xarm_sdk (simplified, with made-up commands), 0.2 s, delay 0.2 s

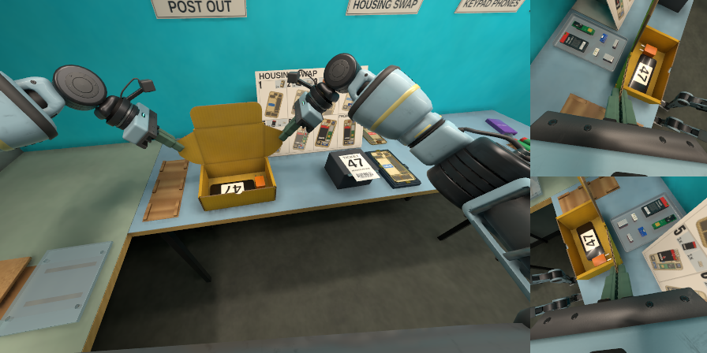R 658 -83 958, 7 59 -81, 99 -11 0, 2. L 622 217 959, 20 -55 -81, -94 -33 -1, 2. Base. Head -3 47. Camera 209 -4 1262, 68 -4 -73, -5 -100 0
right.set_servo_cartesian([658.3, -83.1, 957.8, 179.8, -36.3, 83.7])
right.set_gripper_position(15)
left.set_servo_cartesian([622.0, 217.1, 959.4, -179.5, -35.9, -71.0])
left.set_gripper_position(17)
base.move(0.0, 0.0, 0.0)
head.move(-3.0, 46.9)

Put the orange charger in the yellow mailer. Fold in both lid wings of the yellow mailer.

right.set_servo_cartesian([641.5, -77.7, 955.9, 180.5, -35.8, 66.4])
right.set_gripper_position(8)
left.set_servo_cartesian([607.1, 207.3, 958.4, -180.2, -35.7, -53.9])
left.set_gripper_position(5)
